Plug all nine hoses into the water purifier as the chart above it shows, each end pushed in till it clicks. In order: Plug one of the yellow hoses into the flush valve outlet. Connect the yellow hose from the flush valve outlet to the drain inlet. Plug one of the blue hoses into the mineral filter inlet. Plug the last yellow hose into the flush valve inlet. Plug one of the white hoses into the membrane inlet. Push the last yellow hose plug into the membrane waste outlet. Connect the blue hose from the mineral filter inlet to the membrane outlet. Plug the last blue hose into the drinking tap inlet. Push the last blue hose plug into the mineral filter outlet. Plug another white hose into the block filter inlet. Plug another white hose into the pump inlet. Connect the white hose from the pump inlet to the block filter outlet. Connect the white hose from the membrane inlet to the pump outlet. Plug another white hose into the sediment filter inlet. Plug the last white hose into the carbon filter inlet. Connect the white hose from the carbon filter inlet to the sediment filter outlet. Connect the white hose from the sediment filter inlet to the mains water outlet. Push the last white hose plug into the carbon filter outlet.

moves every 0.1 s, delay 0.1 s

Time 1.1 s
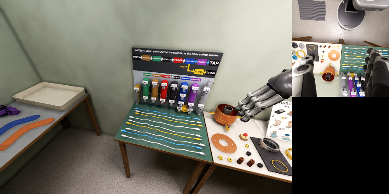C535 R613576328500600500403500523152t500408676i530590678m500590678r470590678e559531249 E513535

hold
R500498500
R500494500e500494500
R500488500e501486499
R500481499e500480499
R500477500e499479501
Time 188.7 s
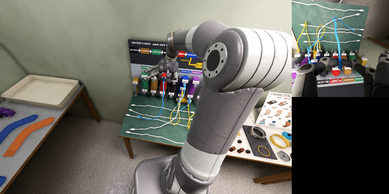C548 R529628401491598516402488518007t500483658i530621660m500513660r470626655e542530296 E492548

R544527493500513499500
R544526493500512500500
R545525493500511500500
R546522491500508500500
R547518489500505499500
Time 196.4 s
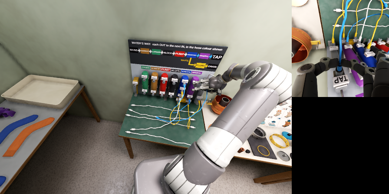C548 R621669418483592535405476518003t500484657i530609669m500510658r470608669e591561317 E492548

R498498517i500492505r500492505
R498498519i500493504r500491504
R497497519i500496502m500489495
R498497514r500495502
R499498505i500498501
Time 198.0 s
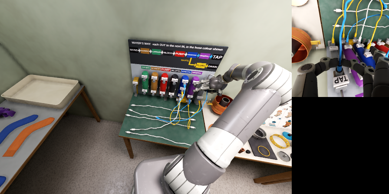C548 R621669417482592535405475517004t500484658i530601673m500511660r470601673e591561315 E492548

Rt500493500i500516489m500509500r500516489
Rt500492500i500516489m500511500r500515489
Ri500512491r500511491
hold
hold
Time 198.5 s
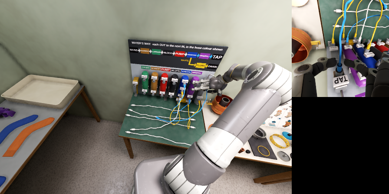C548 R621669416482592535405475517021t500477658i530623659m500521660r470622660e591561315 E492548

hold
R499493497
R498482491500499500500
R488473490499495499500
R471470493498490499500
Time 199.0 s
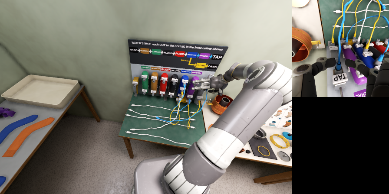C548 R621665415482592535404476516024t500476658i530625657m500523660r470624657e590558313 E492548

R457475498498486499500
R450484499498485499500
R447492499498486499500
R447498498498486498500
R447502498498486498500
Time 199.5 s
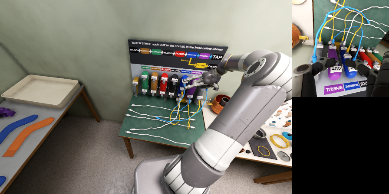C548 R598654413478593528403478494024t500476658i530625657m500523660r470625657e581549310 E492548

R447505499498487499500
R448508499499487499500
R448511497499487499500
R450515496499487499500
R452520495499486498500
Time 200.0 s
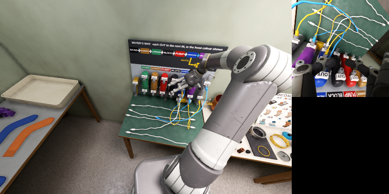C548 R572657411475595520406481472024t500476658i530625657m500523660r470625657e572546312 E492548

R456526494499486498500
R459531493499487498500
R463536491499487498500
R467539490500487498500
R471542489500487498500
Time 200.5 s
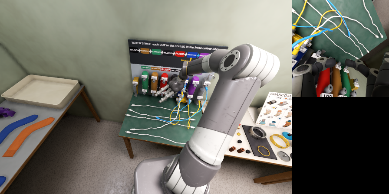C548 R546673407475596511417484447024t500476658i530625657m500523660r470625657e568549320 E492548

R473544488500487498500
R476545489500487498500
R479546488500487498500
R484548487500487498500
R490549486500487498500
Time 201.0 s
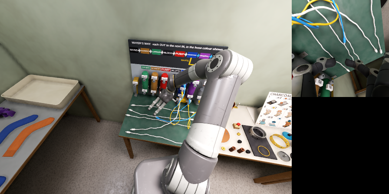C548 R531698401477597504432487427024t500476658i530625657m500523660r470625657e566559333 E492548

R495542487501489498500
R498529490501492499500
R499516493500495499500
R500508497
R500503499
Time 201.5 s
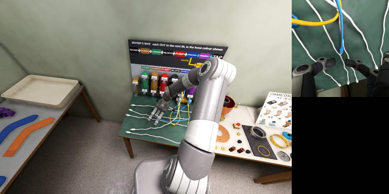C548 R528718395479598500447489416024t500476658i530625657m500523660r470625657e566570341 E492548

R501501499500500500500
hold
hold
hold
R499505497497500495500
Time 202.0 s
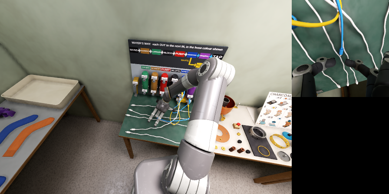C548 R528719395480598500447489416024t500476658i530625657m500523660r470625657e566571342 E492548

R499512493494499490500
R497518493494499490500
R499521495495499492500
R501520496497499495500
R500516499
